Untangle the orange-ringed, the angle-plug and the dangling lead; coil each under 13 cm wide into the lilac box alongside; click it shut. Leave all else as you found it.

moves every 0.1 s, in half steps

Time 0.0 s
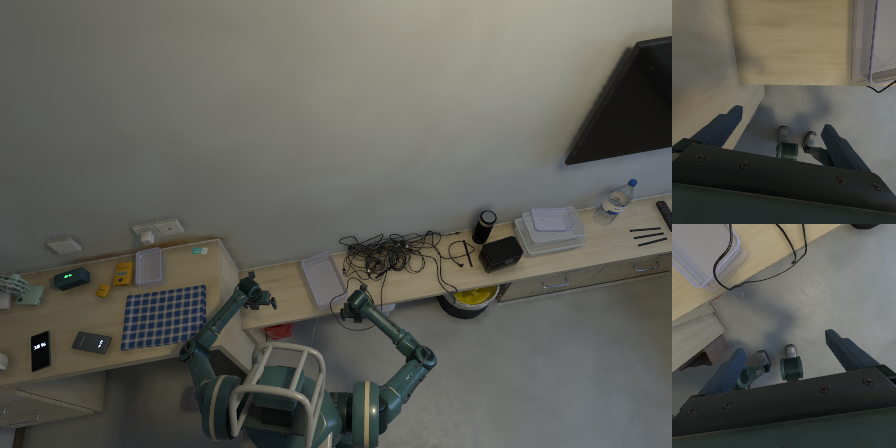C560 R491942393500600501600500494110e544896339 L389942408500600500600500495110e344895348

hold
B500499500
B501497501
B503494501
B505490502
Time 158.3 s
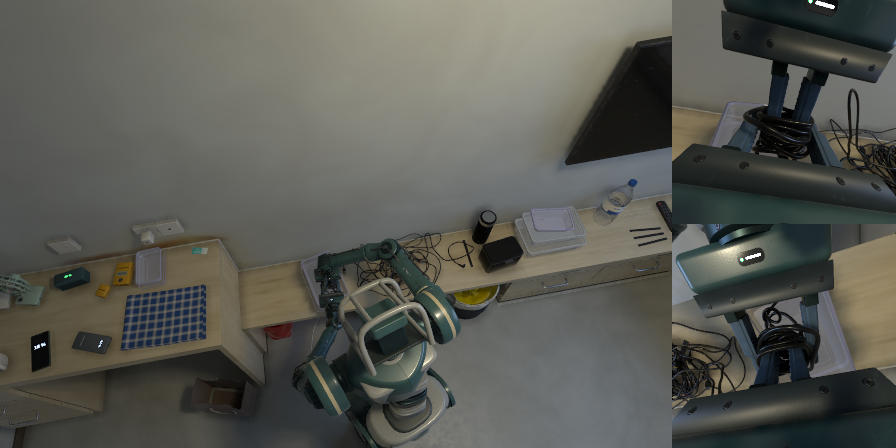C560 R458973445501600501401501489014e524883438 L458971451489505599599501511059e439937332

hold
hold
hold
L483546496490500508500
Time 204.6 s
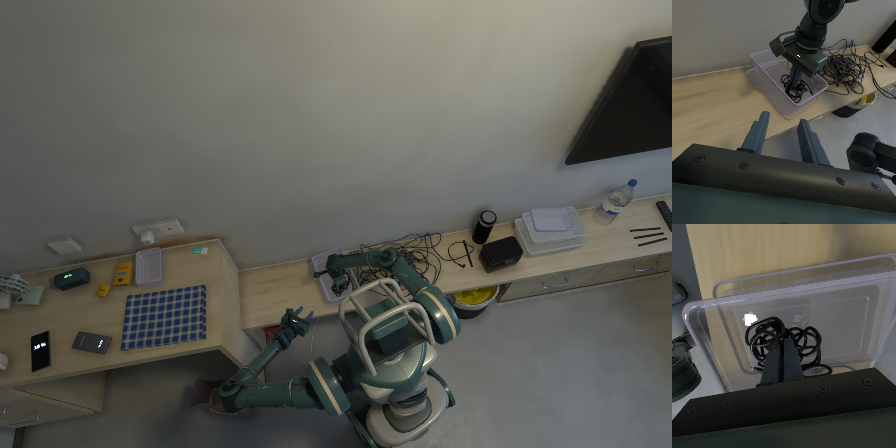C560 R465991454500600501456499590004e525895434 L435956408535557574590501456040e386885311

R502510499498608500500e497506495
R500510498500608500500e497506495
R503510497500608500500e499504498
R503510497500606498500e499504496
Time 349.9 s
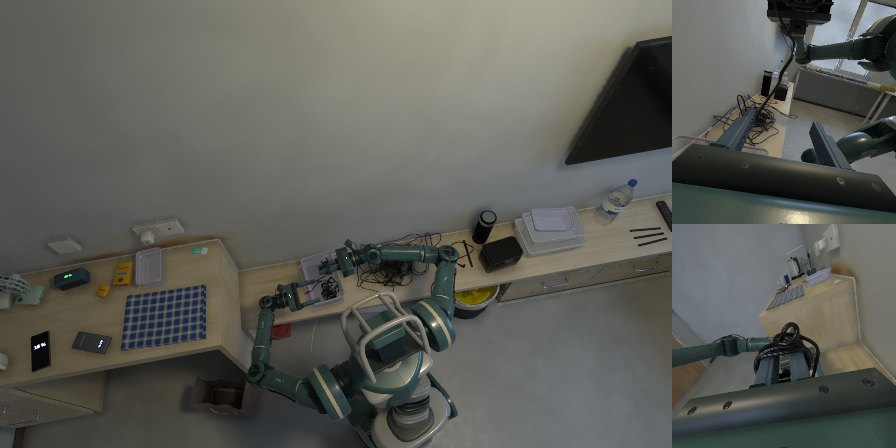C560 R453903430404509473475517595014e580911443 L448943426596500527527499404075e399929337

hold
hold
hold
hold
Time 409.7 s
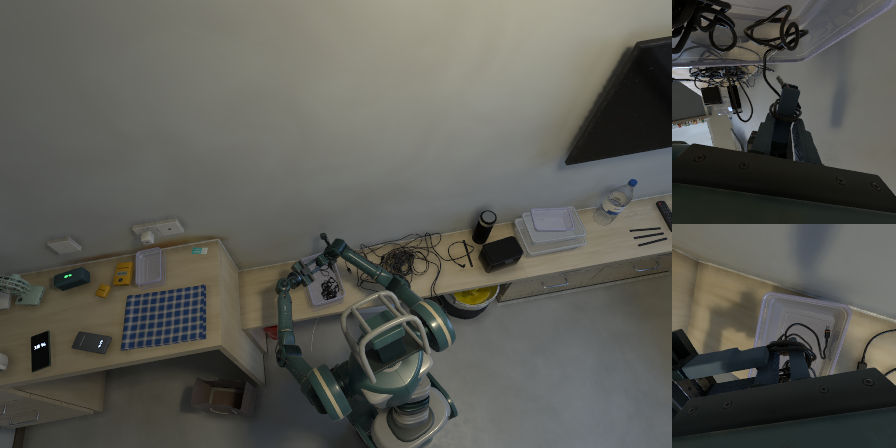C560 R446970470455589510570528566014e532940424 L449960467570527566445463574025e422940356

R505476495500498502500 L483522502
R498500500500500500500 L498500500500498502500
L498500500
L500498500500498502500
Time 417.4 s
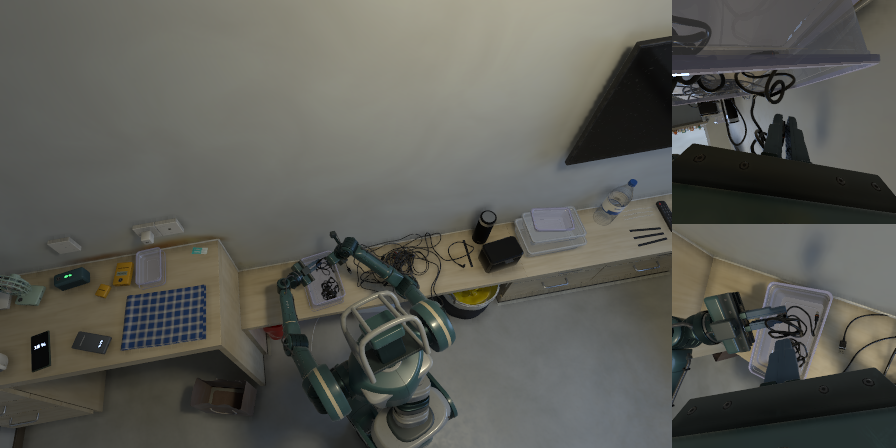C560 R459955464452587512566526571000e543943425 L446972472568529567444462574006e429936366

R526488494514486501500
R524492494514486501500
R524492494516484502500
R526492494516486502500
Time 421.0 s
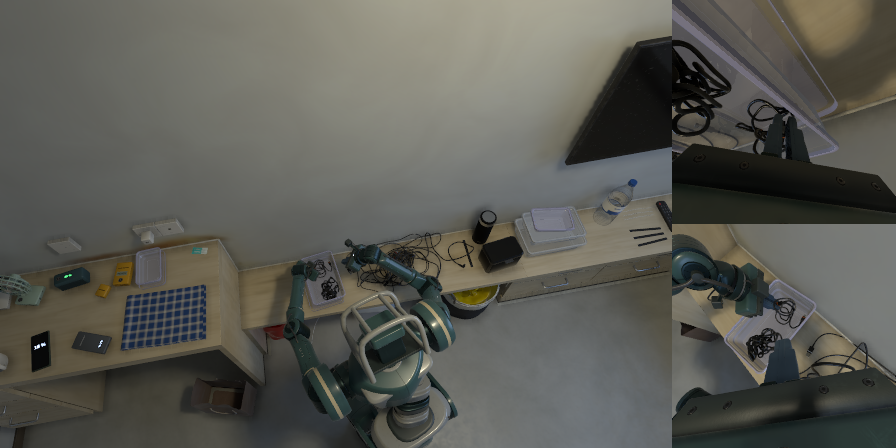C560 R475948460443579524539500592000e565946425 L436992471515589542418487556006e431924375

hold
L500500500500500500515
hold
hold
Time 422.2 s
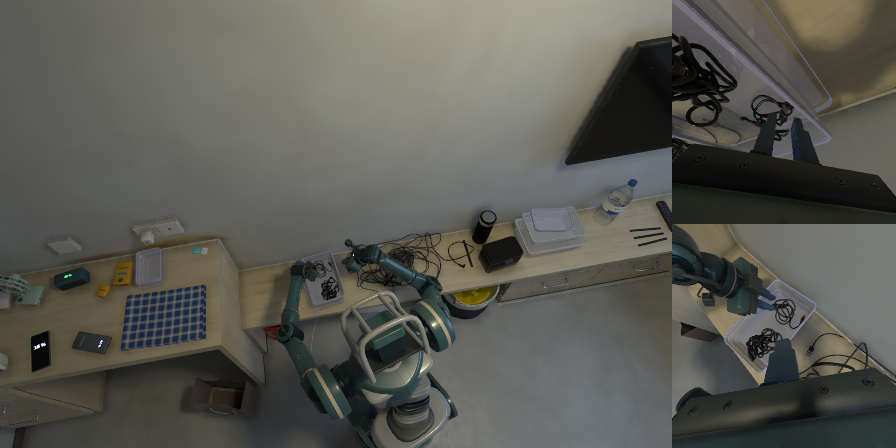C560 R475948460443579524539500592000e565946425 L435987468515589542418487556021e425924372

L493464480
L491460479e465498475
L486452472503502497500
L482446463506502491500
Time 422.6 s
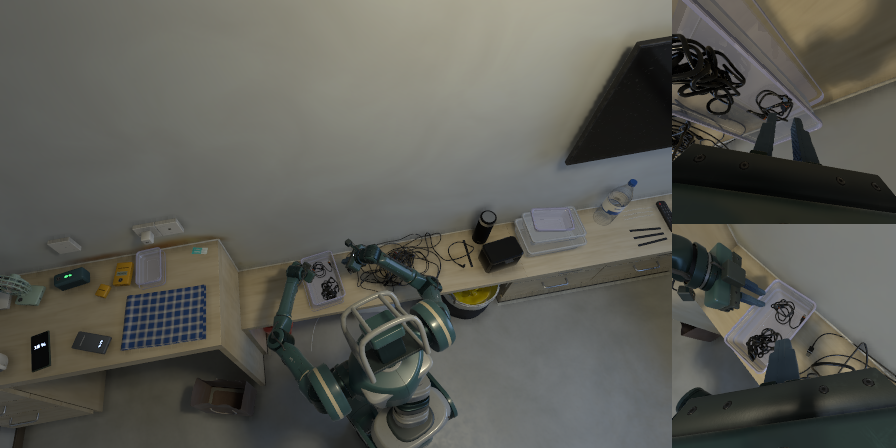C560 R475948460443579524539500592000e565946424 L433977463516588544418487556021e416923366

L480440456509502490500
L480438454511502490500
L480436456511502490500
L480440456509502490500
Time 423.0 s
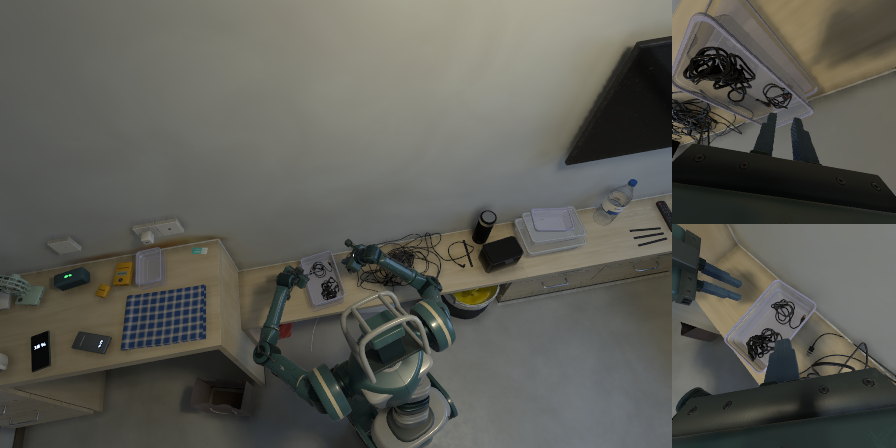C560 R475948460443579524539500592000e565946424 L429964453523583550418489556021e404922353

L487456470506502493500
hold
R500500500 L500498500
hold
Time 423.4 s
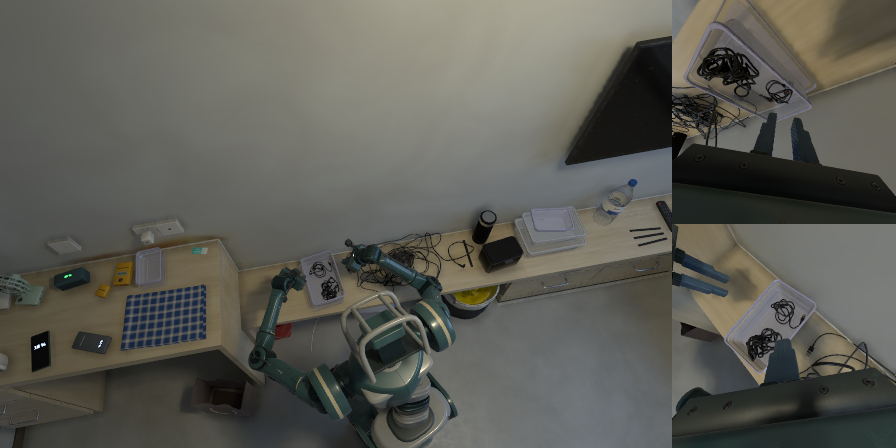C560 R475948460443579524539500592000e565946424 L427960451525582551418490556021e400921349

hold
hold
R545508509493512494540 L534496504501504496508
R593514516485524486500 L568492508499506494500
R617518520479530483500 L586488509499508494500
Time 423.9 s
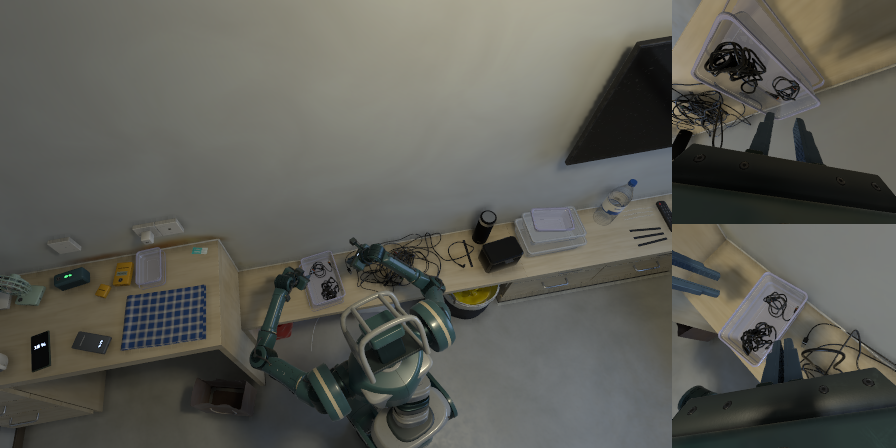C560 R484949462449582524546503589007e571946424 L434960451528581551419492558029e402922350

R617520520478530480500 L586488509501508496500
R617520520478530480500 L584488508501508496500
R615518519480530481500e566476498 L582490510499508494500
R615518518480530481500e576462502 L582488510499508494500
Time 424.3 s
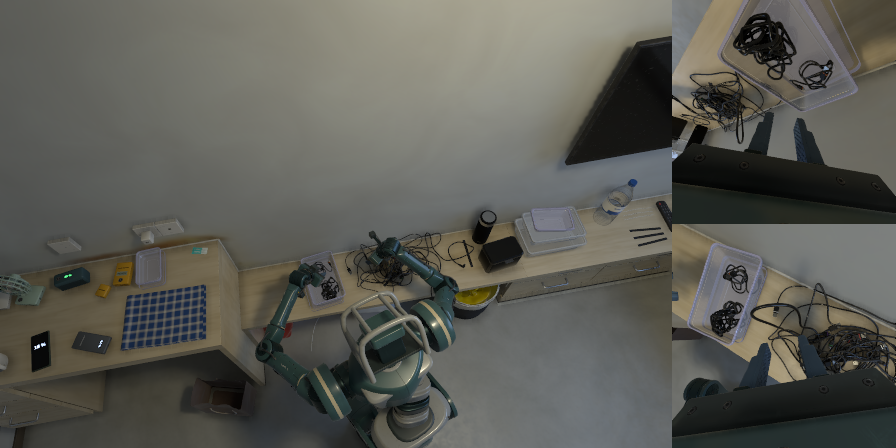C560 R508953465465591520565508576040e584943423 L451957453534580549422494563029e407922356

R615518518478530480500e583446504 L584490508501510494500
R615518518478532482500e584436502 L584488508501510494500
R613518517479530483500e575438496 L582490510499508494500
R613518517480530481500e560450490 L582490510499508494500
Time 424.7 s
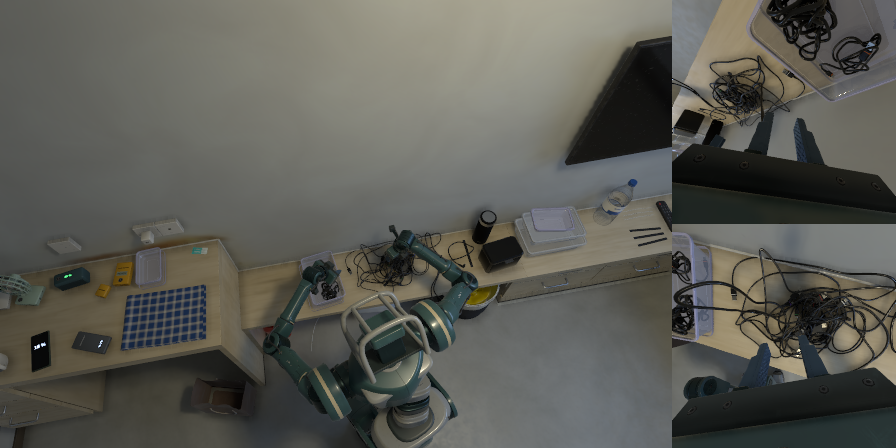C560 R532957469480597511581509558040e601931423 L469955455540579547426498567029e413923363

R615516518480530481500e554448490 L584488508501508494500
R614516515478530480500e549444491 L583488508501508496500
R616516516478530480500 L578490509501508496500
R614514515479530483500 L550492506
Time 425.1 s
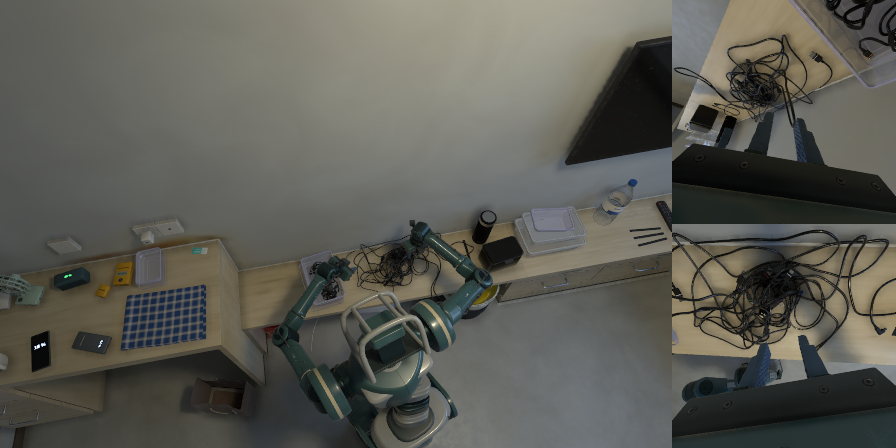C560 R556960472495600499593505537040e611920421 L486953457545577545430500572029e421923370

R603514515481528483500
R566508510488518489500
hold
hold
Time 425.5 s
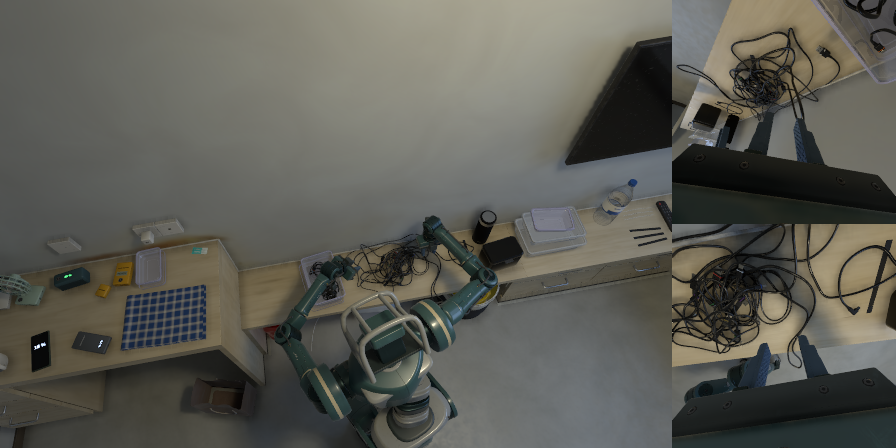C560 R571962474502599490597501524040e614916420 L488952457546577544431500572029e423923371

R498500500
hold
hold
R532520504499484498496
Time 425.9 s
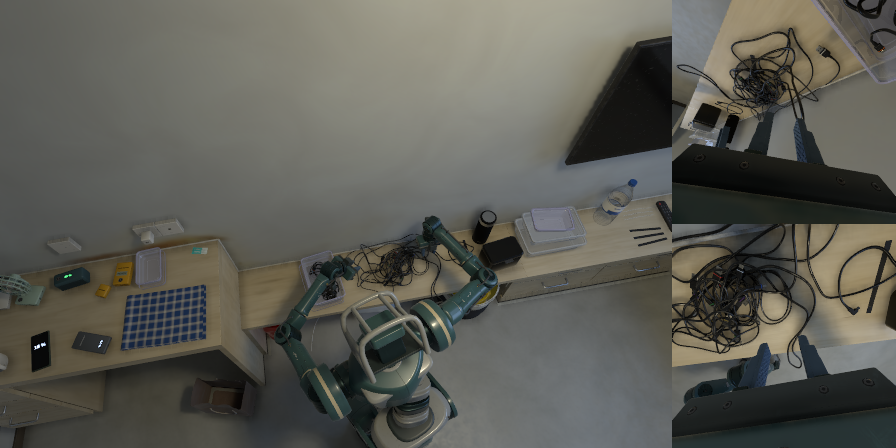C560 R571962474502599490597501525040e614917420 L488952457546577544431500572029e423923371

R562538507497468497500
R580548509495460497500
R578546509495458497500
R578548509495458497500
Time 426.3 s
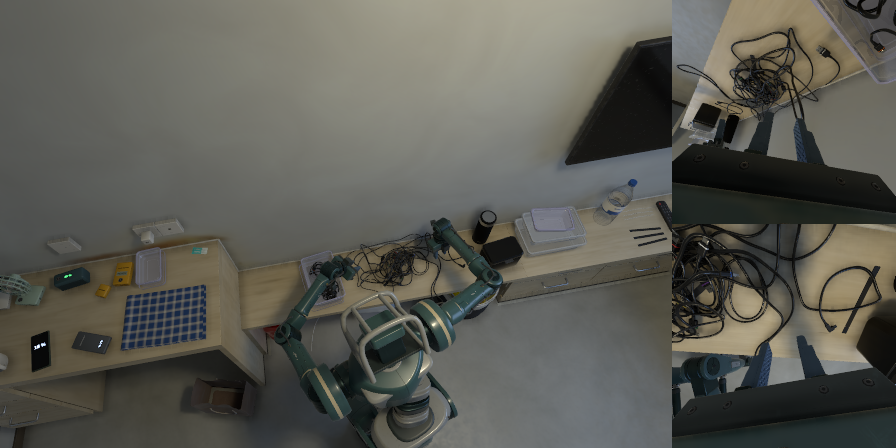C560 R587972476508599488586500552036e618913417 L488952457546577544431500572029e423923371

R576546508497458497500
R578546509497458497500
R578546509495460495500
R578546511495460495500
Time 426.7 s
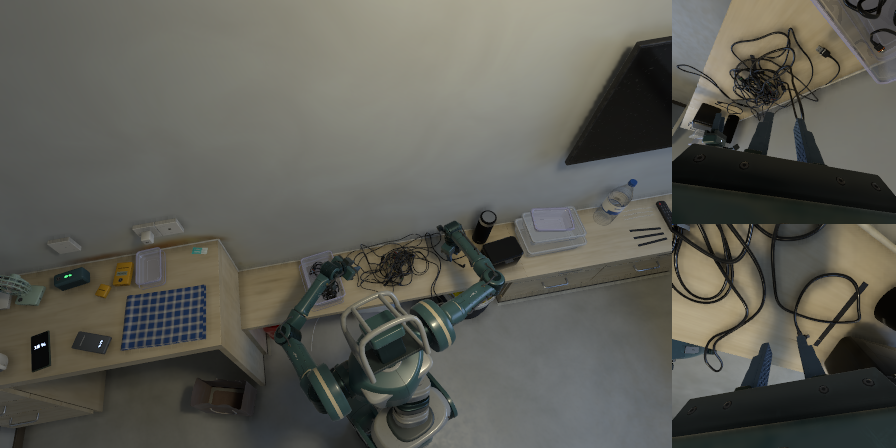C560 R603982478514598487567500574036e619912415 L488952457546577544431500572029e423923371

R570544509497462497500
R546528505499474498500
hold
R502500500500498500500
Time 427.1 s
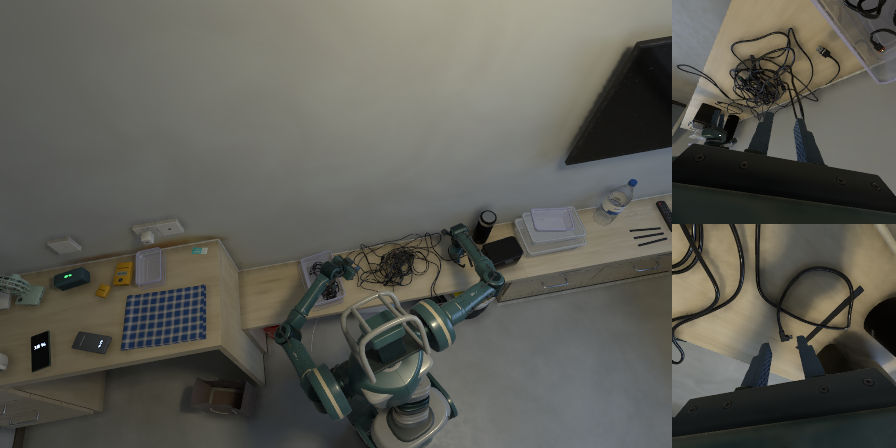C560 R611987479517598489555500584036e619913415 L488952457546577544431500572029e423923371

hold
hold
R502516499500500500496
R505534495
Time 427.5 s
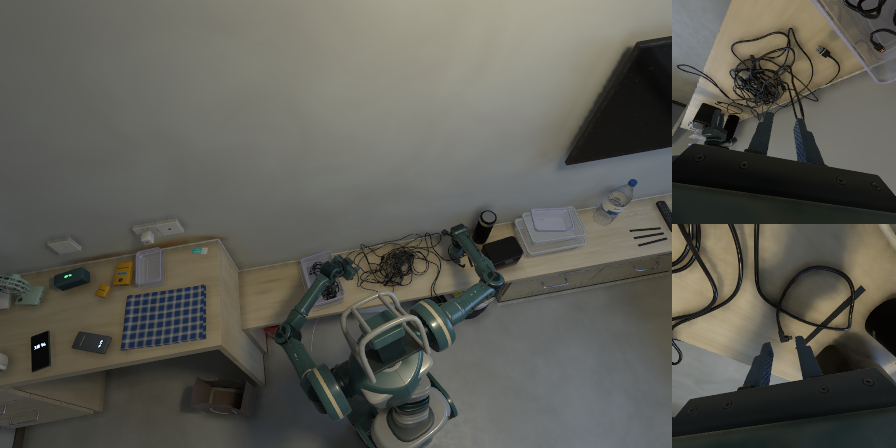C560 R612989478517598489555500584032e619913415 L488952457546577544431500572029e423923371

R506544493500502500500
R508542494500502498500
R507538496
R505532497
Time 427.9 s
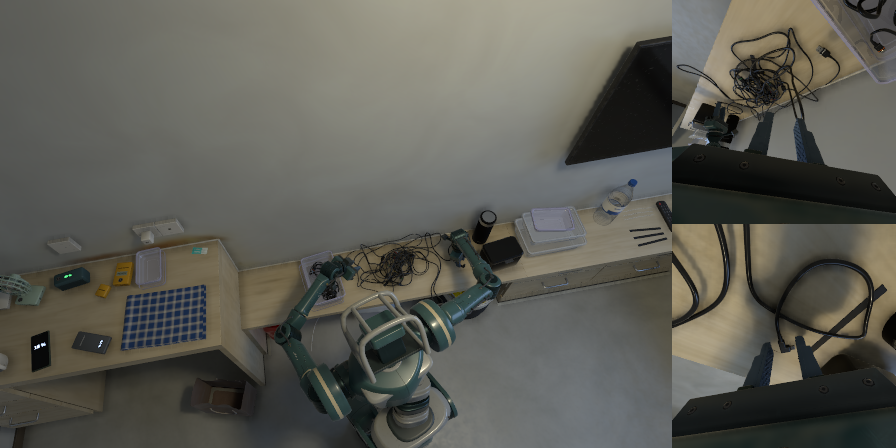C560 R613998477517598488556500583032e617918414 L488952457546577544431500572029e423923371

R502524499500500500497
R500520498500500500497
hold
hold
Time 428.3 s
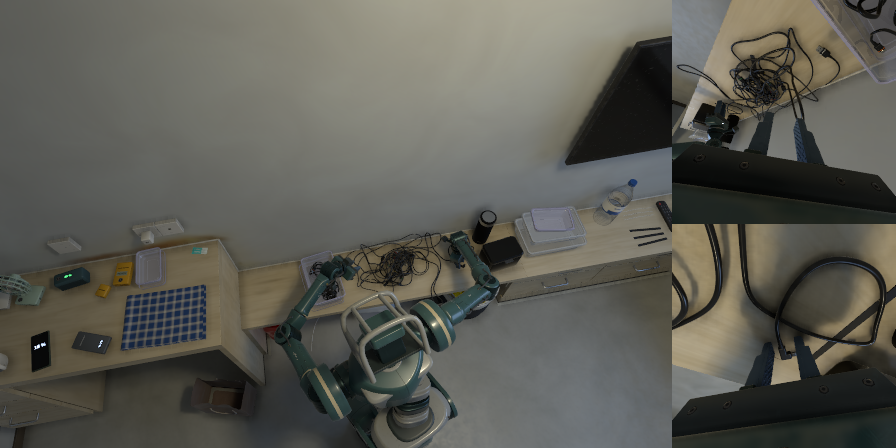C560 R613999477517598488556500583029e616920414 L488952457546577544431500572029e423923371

hold
R500500500500500500471
hold
hold
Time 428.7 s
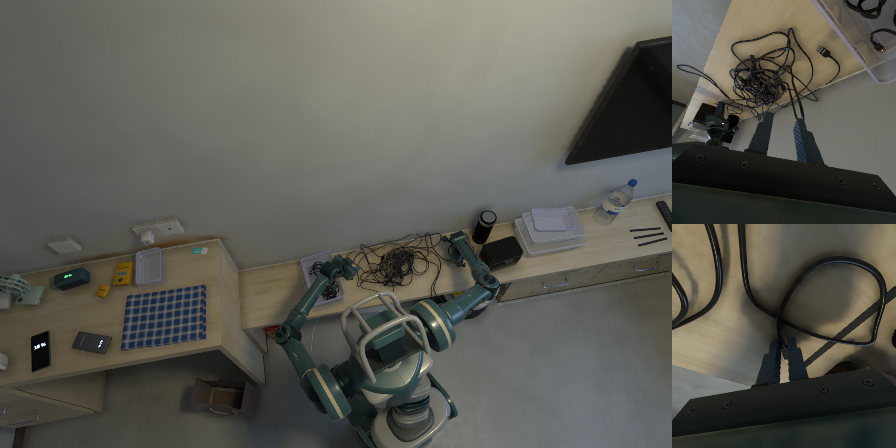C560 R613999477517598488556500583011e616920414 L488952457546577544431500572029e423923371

hold
hold
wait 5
R493474502
R485448503
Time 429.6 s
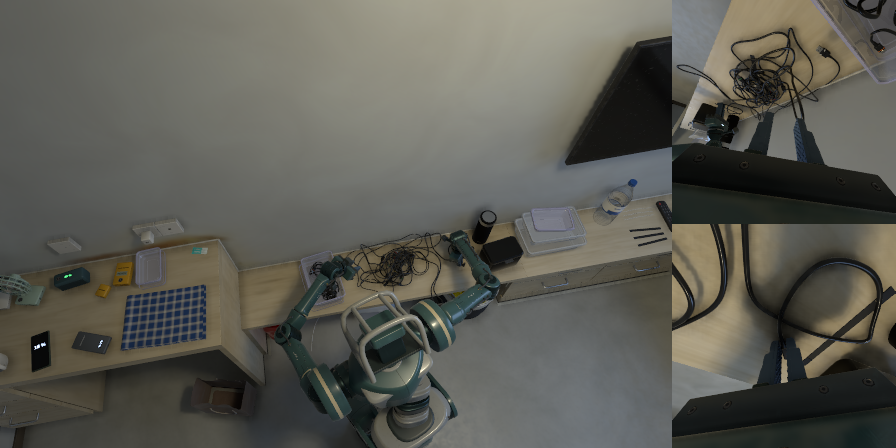C560 R612998478517598489556500583009e617919414 L488952457546577544431500572029e423923371

R481432504 L500500500
R481434502
R481434504
R483434504
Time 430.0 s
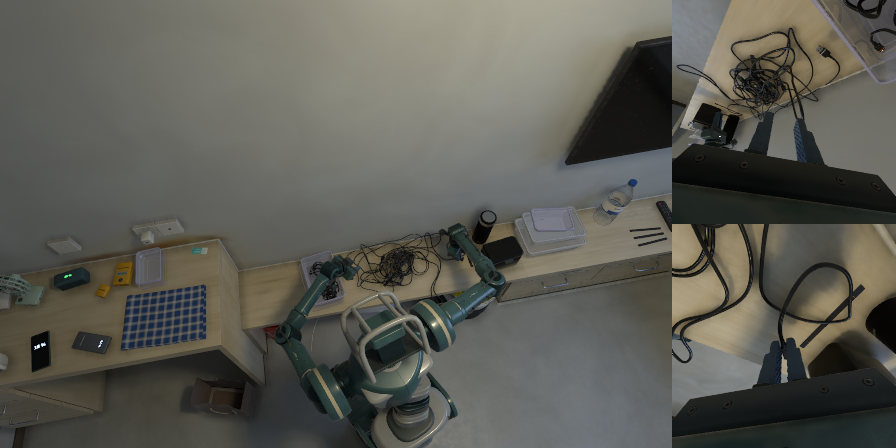C560 R608984478517598489556500583009e620912415 L488952457546577544431500572029e423923371

R481434504
R483438504
R489460502
hold
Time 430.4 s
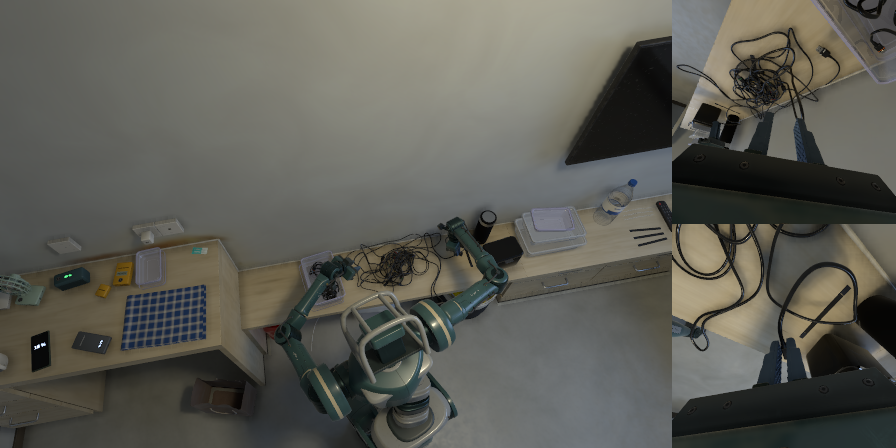C560 R606973478518598488556500583009e621906415 L488952457546577544431500572029e423923371

hold
hold
hold
hold
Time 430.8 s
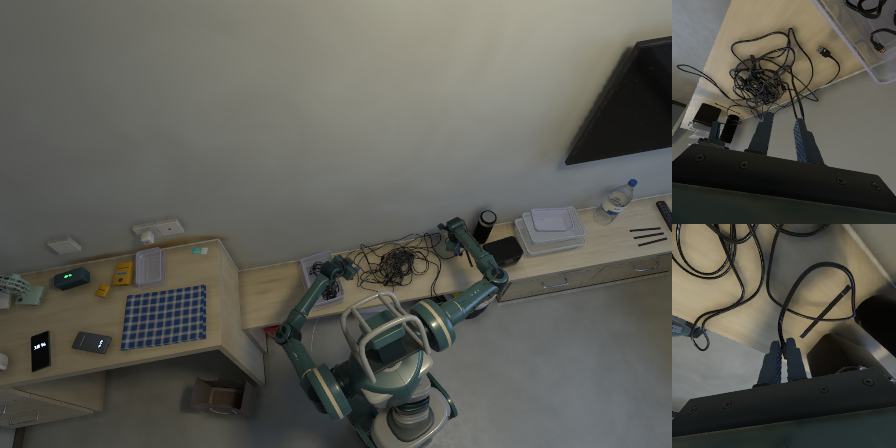C560 R606974478517598488556500583009e621906415 L488952457546577544431500572029e423923371

hold
hold
hold
hold
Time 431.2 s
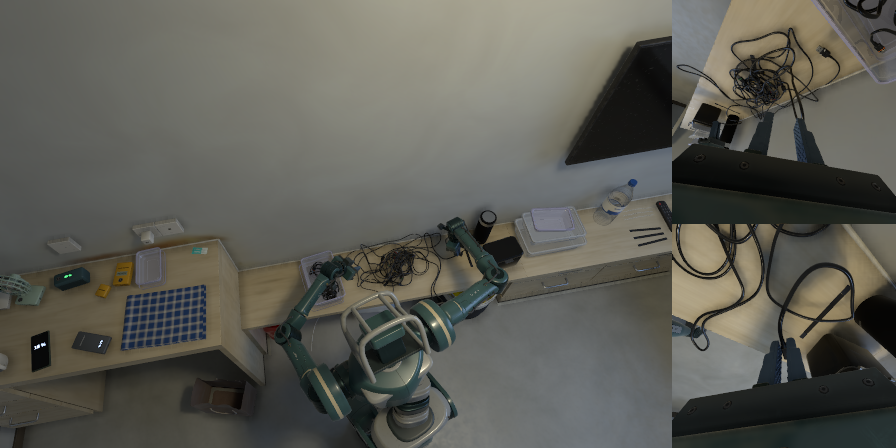C560 R606974478517598488556500583009e621906415 L488952457546577544431500572029e423923371

hold
R480470497491510519500
R463438493483518537500
R457420492479524546500
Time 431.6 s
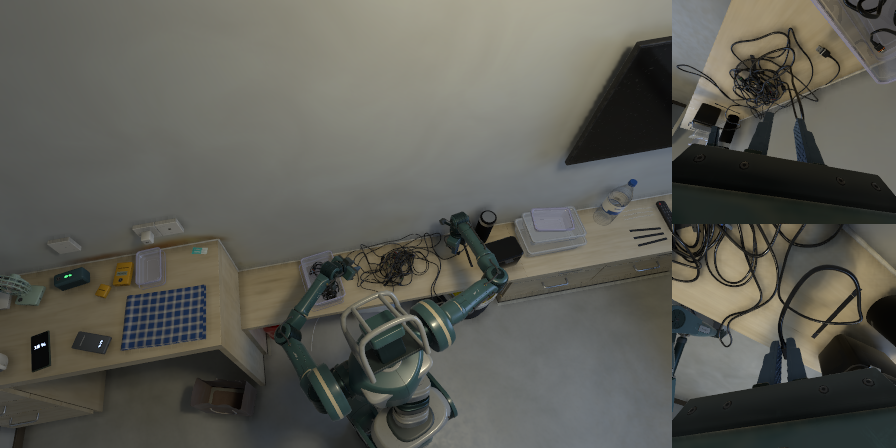C560 R601965478500598480561516578009e621905416 L488952457546577544431500572029e423923371

R457422492476524548500
R454420493476524548500
R454420493477524546500e490494514
R456420494479524546500e497480512
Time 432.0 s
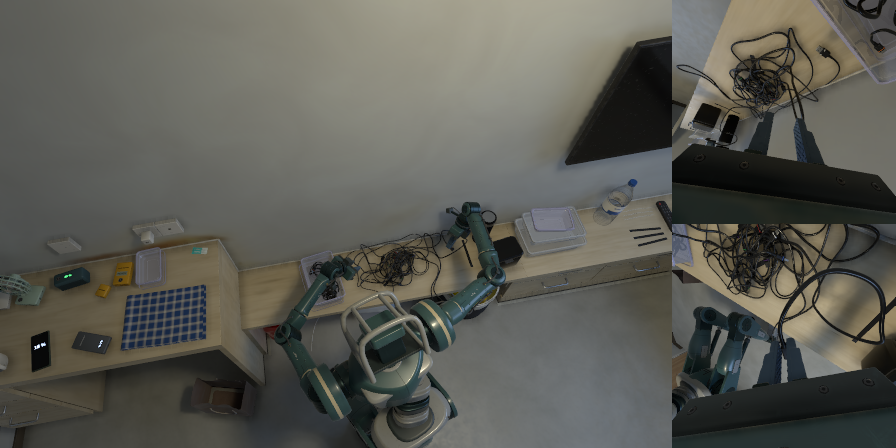C560 R591949476463587468562549561009e619906418 L488952457546577544431500572029e423923371

R456416494478524548500e500478508
R458416496479524546500e501482504
R457414498477524546500
R458410496479524546500
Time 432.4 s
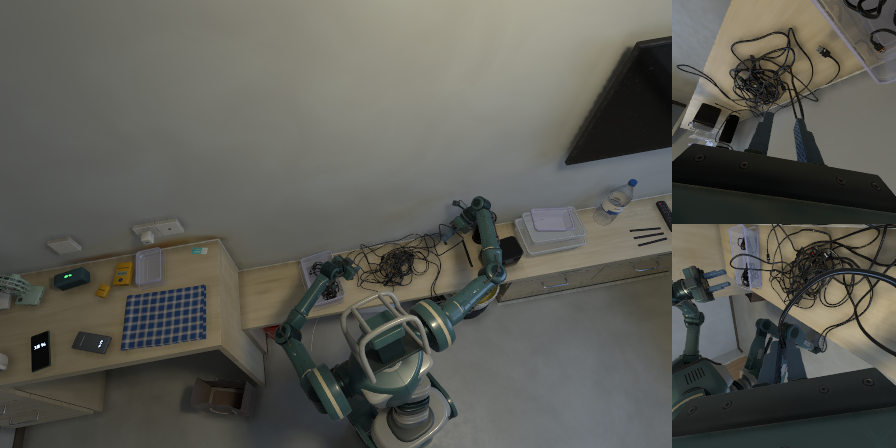C560 R583931475431564465550576542009e619902419 L488952457546577544431500572029e423923371

R458406496478522548500
R460398496479522544500
R461394499482520539500e514486483
R459386498483518537500e510504486
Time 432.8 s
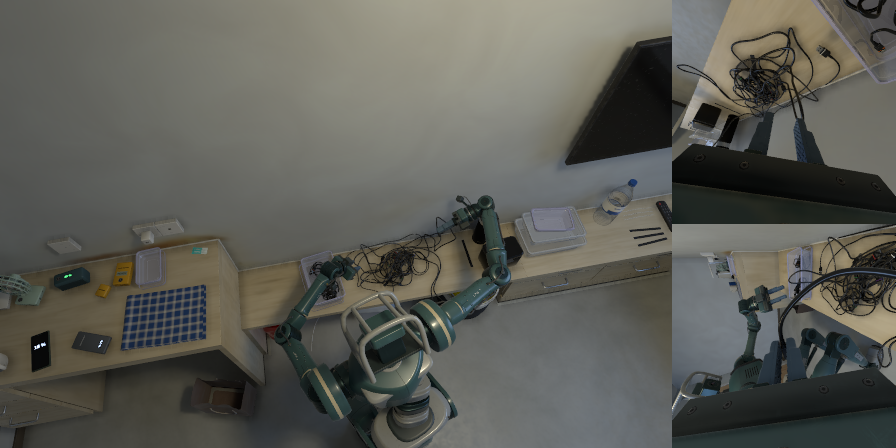C560 R574909474411536470529593524009e621899417 L488952457546577545431500572029e423923371

R461384499483518537500e500536492
R463384499483518537500
R465382500483518537500e491546496
R465380500483518537500e480554505
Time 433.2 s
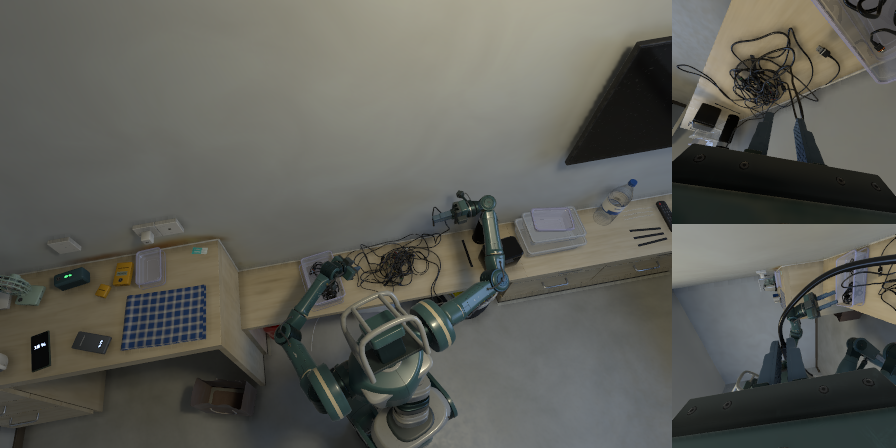C560 R567885474402508480506599510009e621907415 L488952457546577544431500572029e423923371

R467380500483520537500e468564513
R467380502482520539500e458564521
R469388501485518537500e455552526
R479432501490510522500e469530519
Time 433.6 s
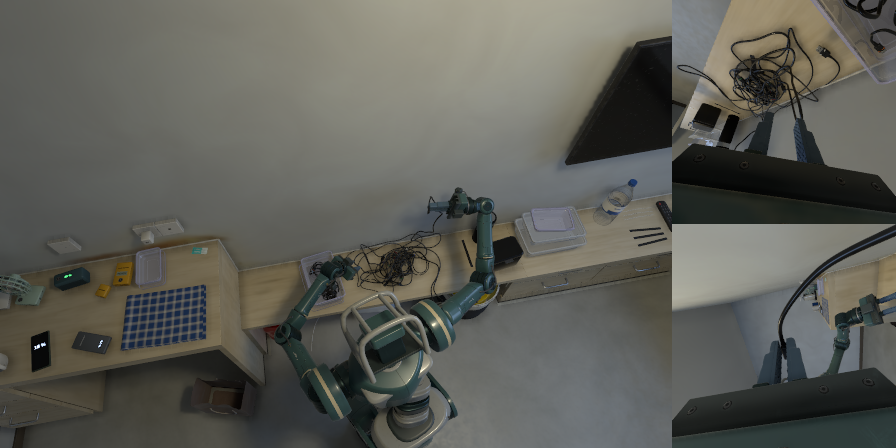C560 R561864474402483491483599500009e614918419 L488952457546577544431500572029e423923371

R492472500496504509500
hold
hold
hold
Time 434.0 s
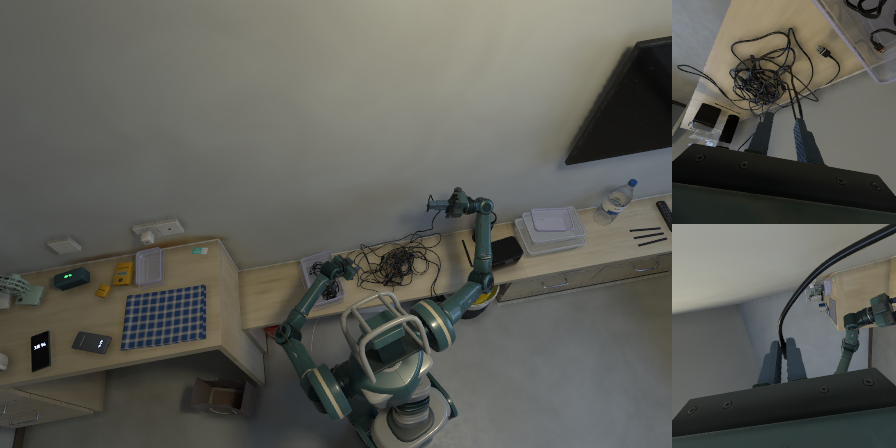C560 R560860474402479493479598498009e612920420 L488952457546577544431500572029e423923371

hold
hold
R500502500
hold
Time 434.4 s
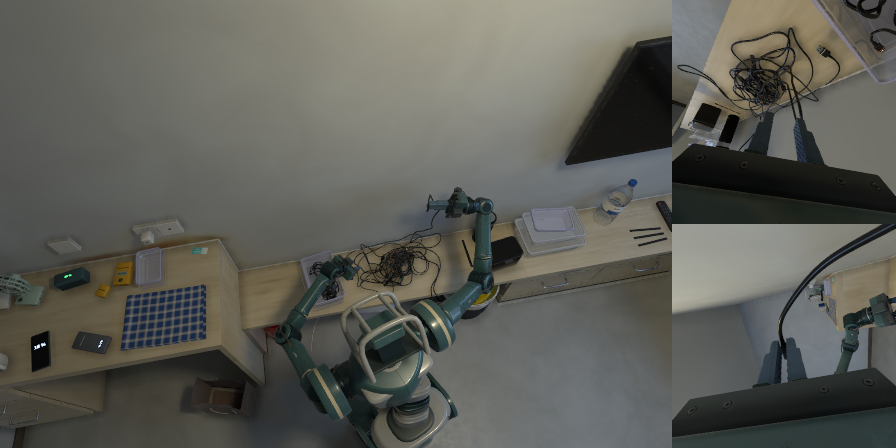C560 R560860474402479493479598498009e612920420 L488952457546577544431500572029e423923371

hold
hold
hold
R499470498e490492514
R498440493e492472523
